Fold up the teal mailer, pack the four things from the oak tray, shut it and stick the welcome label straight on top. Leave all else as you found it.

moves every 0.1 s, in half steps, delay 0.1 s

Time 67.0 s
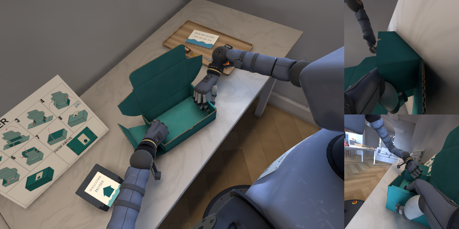C557 R512693376502582443424463446009t516533623i521556624m504558624r488559621l472564609e592654378 L454694357455556570416500446000t519464608i520451607m506454562r490457556l478458551e441655235

Rt502511497
Rt503516495i500494498m500498499r500499500
Rt504528488i499488495m500495498r500498499
Rt506537480i499483492m500492496r500496499l499498500
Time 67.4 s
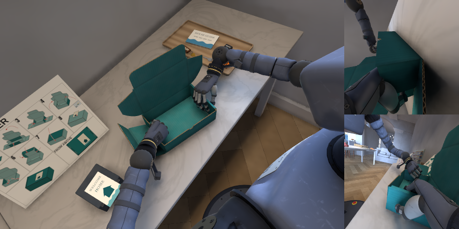C557 R512693376502582442424463446008t517533624i521555624m504556623r488559621l472565609e592654378 L454694357455556570416500446000t519464608i520451607m506454562r490457556l478458551e441655235

Rt506537480
Rt506537480i499482491m500495498
R500510502i497481491r500498500l501498500
R502518502l501497500
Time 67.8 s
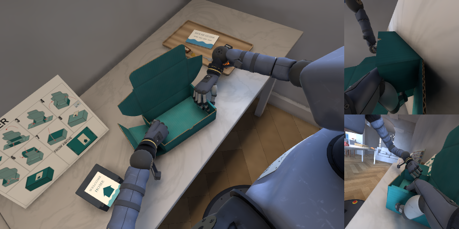C557 R512693376502582443424464445004t517535623i519555624m504553622r488555620l471564609e592654378 L454694357455556570416500446000t519464608i520451607m506454562r490457556l478458551e441655235

R502526502m501495498r500498500
R506534499l500498500
R508540498t502535482r500498500l501498500
R509546496
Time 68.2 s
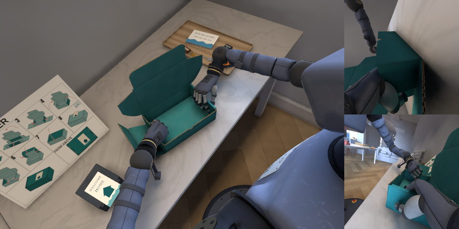C557 R512694377501583444426463444003t520536622i522555624m504553623r488553620l471562609e591654378 L454694357455556570416500446000t519464608i520451607m506454562r490457556l478458551e441655235

R509546496
R509546496r500498499l501498500
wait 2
R509550496t499527487i498483493m500496498r500499500
R509552494t498520492i498488495m500498499r500500501
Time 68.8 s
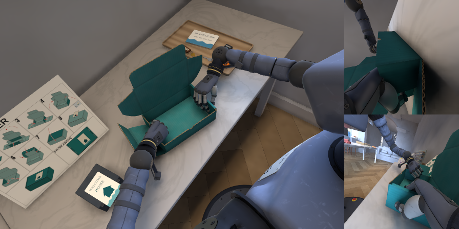C557 R512694377500584446427463443003t521537622i522556625m505554623r488552620l472561609e591654378 L454694357455556570416500446000t519464608i520451607m506454562r490457556l478458551e441655236

Rt497514495i498491496m500500501r500501501
R511552494t496510497i498493497m500501500l501499500
Rt495507498i499494498m500501500
R509550494t495505499i499495498m500501500
R509542496t495504500i500495499m500501501
